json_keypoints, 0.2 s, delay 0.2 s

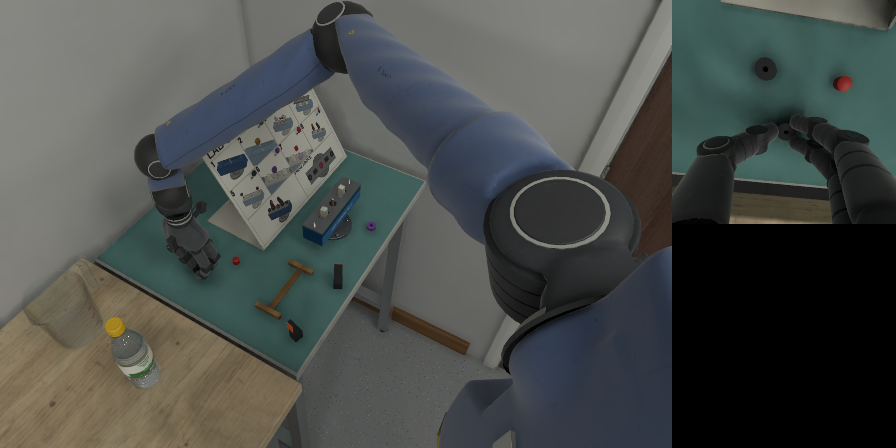R 617 -709 26, 0 -1 -100, -87 50 0, 14, tips 0 -19 177, 15 17 178, -15 18 178. Base. Camera 313 60 1071, -4 -65 -76, -100 5 0
{"arm": {"points": [617.4, -708.5, 145.6, 631.7, -717.7, 25.7, 602.5, -700.8, 25.6], "thumb": [0.0, -18.6, 176.6], "index": [15.2, 17.0, 177.6], "middle": [-15.2, 18.3, 178.0]}, "base": [0.0, 0.0, 0.000]}

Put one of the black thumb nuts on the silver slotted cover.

{"arm": {"points": [580.5, -698.3, 187.4, 603.7, -716.9, 70.7, 585.3, -709.3, 67.6], "thumb": [0.0, -15.3, 175.3], "index": [15.2, 15.1, 176.8], "middle": [-15.2, 14.2, 177.0]}, "base": [-0.1, 0.0, -0.001]}
